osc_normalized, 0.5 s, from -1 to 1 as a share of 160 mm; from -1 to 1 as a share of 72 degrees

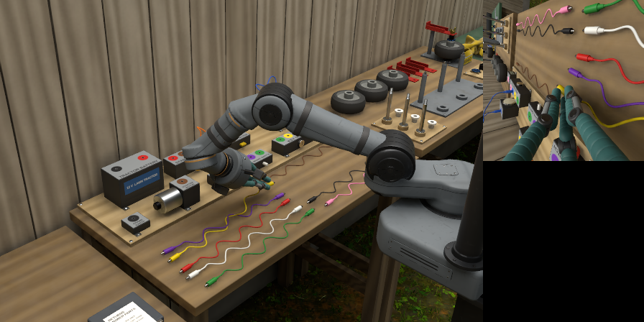R 557 110 47, -2 -79 -61, -83 35 -44, 9. Base. Camera -401 1159 937, 61 -61 -50, -70 -71 1

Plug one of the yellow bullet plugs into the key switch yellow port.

[-0.329, -0.402, 0.388, 0.254, -0.223, -0.214, 1.00, 0.000, 0.000, 0.000]
